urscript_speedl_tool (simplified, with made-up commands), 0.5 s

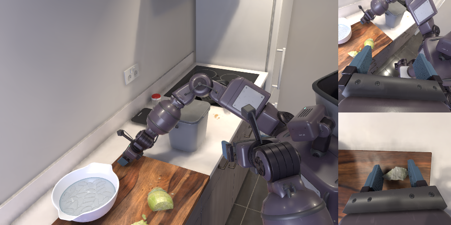R -258 928 1155, -64 74 18, 27 0 96, 55. L 172 481 631, -15 43 89, 99 -1 17, 94. Camera 981, -2 51 86, 100 5 0

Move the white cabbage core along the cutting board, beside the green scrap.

right: speedl(in_tool([0.023, -0.012, -0.080, -0.01, 0.01, -0.01]), a=5)
right: rq_move(117)
left: speedl(in_tool([0.000, 0.000, 0.000, 0.00, 0.00, 0.00]), a=5)
left: rq_move(0)
